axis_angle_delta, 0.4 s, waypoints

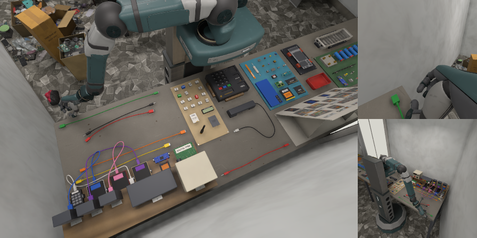R -23 -696 832, 42 -55 -72, -79 -61 0, 10, tips 17 29 107, 18 65 107, 7 44 74. Base. Camera 520 -355 1690, -33 18 -93, 40 92 3

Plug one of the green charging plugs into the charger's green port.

position: 3.1 -3.5 -1.5; rotation: 0.47 0.42 0.77 6.0; gripper: 2.1; thumb: -0.1 -0.7 0.1; index: -0.1 0.7 0.0; middle: 0.0 0.0 0.0
base: 0.0 0.0 0.0
